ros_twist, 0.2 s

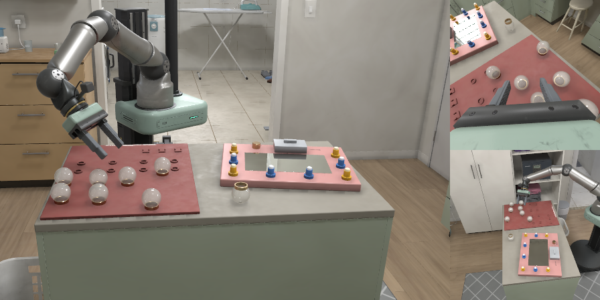R 577 -462 112, 60 38 -70, 46 -88 -8, 62. Base. Camera 1679 -988 563, -72 60 -35, 63 78 3

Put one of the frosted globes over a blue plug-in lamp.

twist: {linear: {x: -0.122, y: -0.209, z: -0.016}, angular: {x: 0.02, y: -0.36, z: -0.23}}
gripper: {position: 0.062}
cmd_vel: {linear: {x: 0.000, y: 0.000}, angular: {z: 0.00}}
